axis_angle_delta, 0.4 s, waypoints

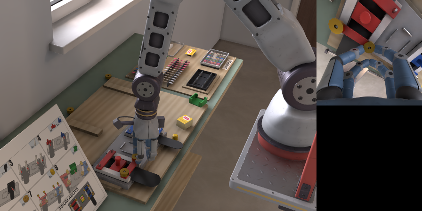R 629 115 66, 0 0 -100, 58 -81 0, 16, tips 18 -16 145, 18 17 146, -18 4 145, -18 -5 145. Camera 246 1003 899, 30 -77 -56, -91 -40 6

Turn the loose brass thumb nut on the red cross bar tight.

position: 0.1 0.7 -0.1; rotation: -0.02 -0.01 -1.00 18.8; gripper: 0.1; thumb: 0.0 2.7 -1.5; index: 0.0 -4.0 -2.5; middle: 0.0 -3.7 -2.9; ring: 0.0 3.6 -2.8
